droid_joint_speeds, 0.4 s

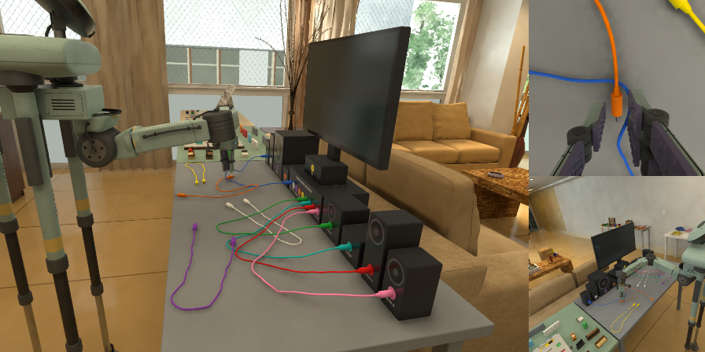R joints 11 101 -91 96 97 -85 44, 658 340 59, 6 5 -100, -66 75 0, 22. Torso joints 586. Base. Camera 481 -1053 487, 23 92 -32, 97 -23 4

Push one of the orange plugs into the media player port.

[0.14, -0.07, -0.12, 0.31, -0.32, 0.32, 0.16, 0.84, 0.004, 0.000, 0.000, 0.000]
